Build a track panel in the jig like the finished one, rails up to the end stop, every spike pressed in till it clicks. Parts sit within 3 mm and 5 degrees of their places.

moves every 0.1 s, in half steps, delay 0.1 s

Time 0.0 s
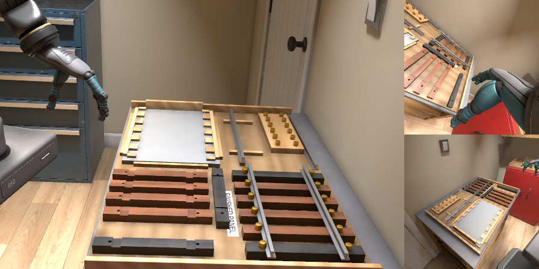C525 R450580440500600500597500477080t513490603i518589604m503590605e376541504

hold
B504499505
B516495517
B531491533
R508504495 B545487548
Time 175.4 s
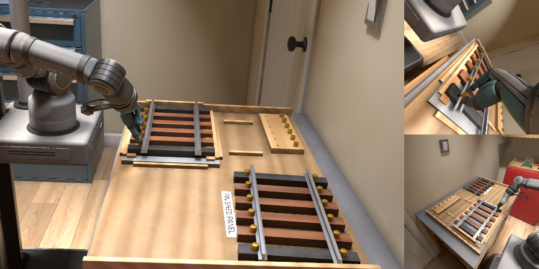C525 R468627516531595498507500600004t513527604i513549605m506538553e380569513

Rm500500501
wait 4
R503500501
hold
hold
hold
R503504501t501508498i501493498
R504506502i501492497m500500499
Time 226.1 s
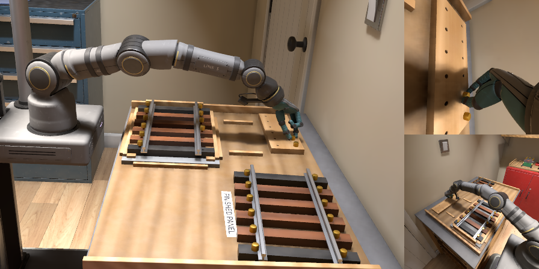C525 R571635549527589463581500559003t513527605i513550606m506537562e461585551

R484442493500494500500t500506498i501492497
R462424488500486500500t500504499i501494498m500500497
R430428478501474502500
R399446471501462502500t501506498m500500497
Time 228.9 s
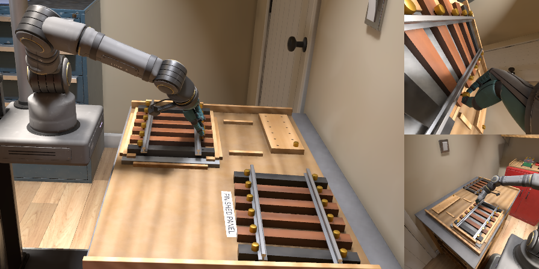C525 R507628531545589497508500600003t513528604i513550606m506537554e412563515

R503510501i502490497m500501499
R502508499
R502510499
R502512499t501509497i501490496
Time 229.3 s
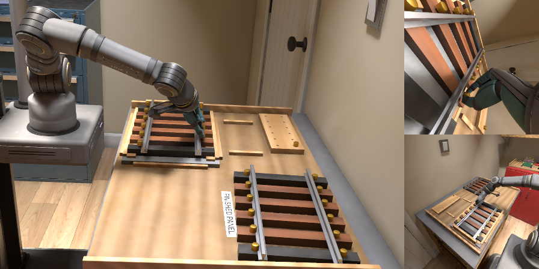C525 R507629531546589497508500600003t513528604i514549606m506538553e412564515

R502514499t501511497i501487496
R501514497t502513496i502486495
Rt503515495i503484494
Rt504516494i503481492
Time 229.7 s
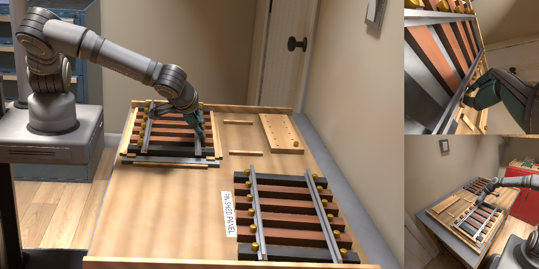C525 R507630531546589497508500600002t511529604i513550606m506538553e412564514

Rt505518494i504479491
Ri501479490
hold
Rt506518493
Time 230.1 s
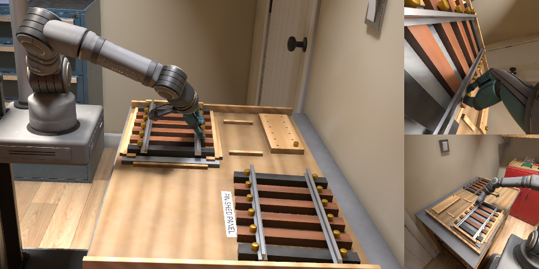C525 R507630531546589497508500600002t511528604i514548605m506538553e413564514

Rt503510497i501490497
R502504499t500501500i501500501
R502502499t500499500i501501500
Ri501501500
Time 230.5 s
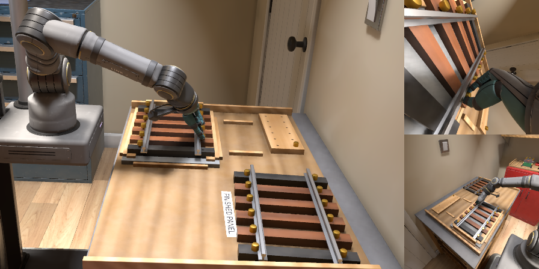C525 R507630531545589497508500600004t510528604i514551607m506538553e412564514

R502498499t500498499i500501499
R502492499t500498500i500502500
R504480500t501492500i500509499m500499503
R510468501500504500500i499508499m500500505
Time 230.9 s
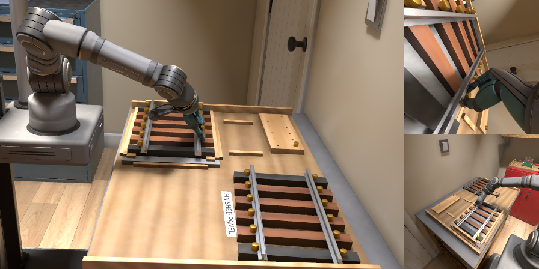C525 R508629531545589497508500600011t511523604i515556606m506537554e413564514

R531464504500512500500t502495500i499506499
R562468508499524498500i498502500m499500505
R593478513501536497500m499499504
R611486515500542496500m500499504
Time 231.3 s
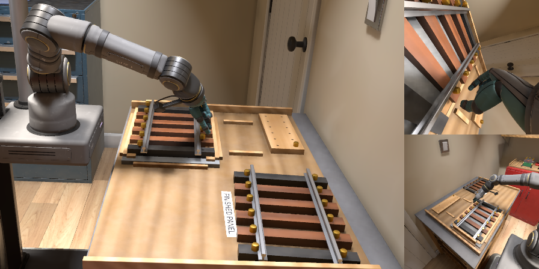C525 R515624532545589492518500598016t512520604i513560605m505537560e417562517

R619492517500546496500i500499500
R622496518498548497500t500500501
R624498517498548497500m500500501
R624498517497548495500
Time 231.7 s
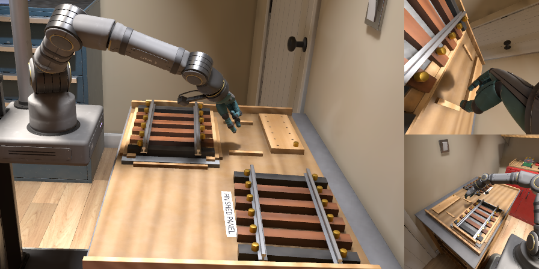C525 R534624534542588480542500591016t512520605i513559605m506537562e430563523

R624500517497548495500
R624500517497548495500
R624504517497548495500
R623510515497548495500
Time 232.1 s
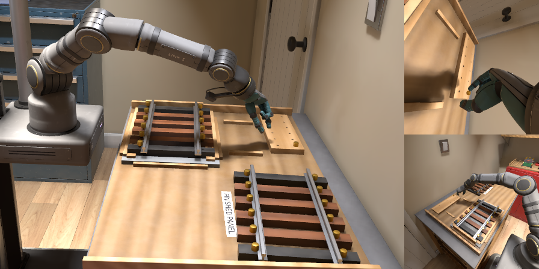C525 R556624536536587467567500574015t512520605i513559605m505537562e445567534

R611520515497544495500
R591532514495536496500
R566540511495526496500
R538540507
